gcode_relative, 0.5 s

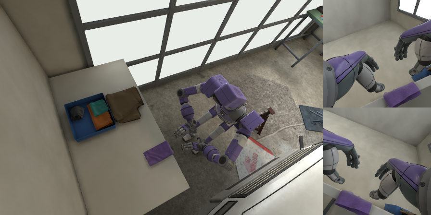R 463 -59 56, 97 13 -22, 23 -3 97, 48, tips 15 16 125, 22 78 126, 4 78 125, -13 79 122. L 478 37 55, 88 -42 -22, -22 4 -97, 49, tips 15 -15 124, 21 -79 126, 4 -79 126, -13 -79 122. Base. Camera 1024 151 1469, -37 -31 -87, -81 56 15

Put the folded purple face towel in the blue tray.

T1 G91 G1 X4.7 Y3.3 Z-52.9 A-2.9 B-16.3 C2.0 S55.2
T1 M100 (thumb) -0.2 -3.9 0.0
T1 M100 (index) -0.6 4.1 0.0
T1 M100 (middle) -0.1 4.3 0.1
T1 M100 (ring) 0.0 4.1 0.0
T2 G91 G1 X2.3 Y-7.8 Z-52.4 A-2.6 B-16.2 C-1.2 S56.3
T2 M100 (thumb) -0.2 3.0 0.0
T2 M100 (index) 0.1 -3.0 0.0
T2 M100 (middle) 0.0 -3.4 0.0
T2 M100 (ring) 0.0 -3.1 0.0
